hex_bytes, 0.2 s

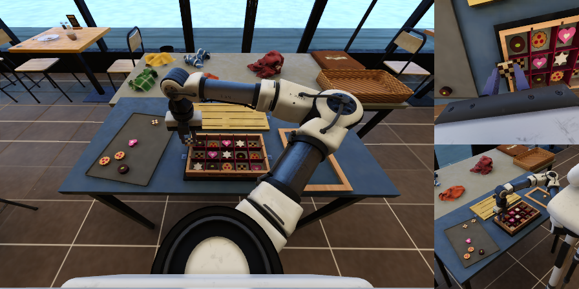R -105 441 372, -1 100 1, 100 1 5, 30. Base. Head 0 52. Camera 511, 0 78 62, 100 0 0

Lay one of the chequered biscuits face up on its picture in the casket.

75590E8617FE800881BFA800800800800800
